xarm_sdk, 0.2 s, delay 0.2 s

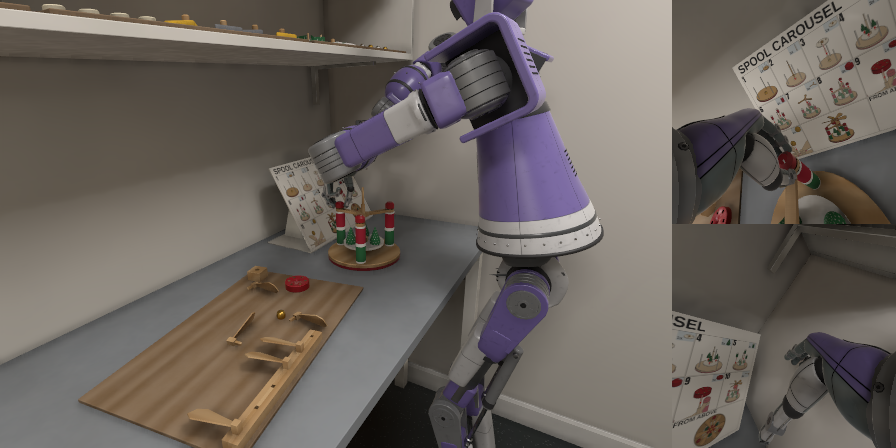R 490 -285 291, 27 -33 -91, 58 -70 42, 96, tips 15 -12 123, 21 106 124, 4 106 125, -13 107 122. L 470 -47 157, 0 -3 -100, -97 -25 1, 24, tips 15 -27 124, 24 -66 126, 6 -66 125, -10 -40 66. Base. Camera -171 945 501, 52 -79 -33, -84 -54 -4
right.set_servo_cartesian([490.2, -285.1, 291.4, 155.0, 0.1, 39.8])
right.set_gripper_position(850)
right.move_thumb(15.0, -12.1, 123.0)
right.move_index(21.1, 105.7, 124.2)
right.move_middle(4.0, 106.3, 125.3)
right.move_ring(-12.5, 106.7, 121.6)
left.set_servo_cartesian([470.4, -46.9, 156.8, 179.6, -1.6, -75.7])
left.set_gripper_position(208)
left.move_thumb(15.1, -27.2, 124.0)
left.move_index(23.9, -65.7, 125.5)
left.move_middle(5.8, -65.8, 125.2)
left.move_ring(-9.8, -40.5, 65.5)
base.move(0.0, 0.0, 0.0)

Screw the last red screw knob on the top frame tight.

right.set_servo_cartesian([490.1, -284.9, 291.3, 155.0, 0.1, 39.8])
right.move_thumb(14.9, -12.0, 123.1)
right.move_index(21.1, 105.6, 124.2)
right.move_ring(-12.6, 106.7, 121.6)
left.set_servo_cartesian([470.1, -46.5, 156.0, 180.6, -1.5, -109.5])
left.set_gripper_position(43)
left.move_thumb(17.3, -54.3, 114.0)
left.move_index(21.7, -51.4, 120.4)
left.move_middle(5.8, -53.4, 119.1)
left.move_ring(-9.8, -40.5, 62.5)
base.move(-0.1, 0.1, 0.0)
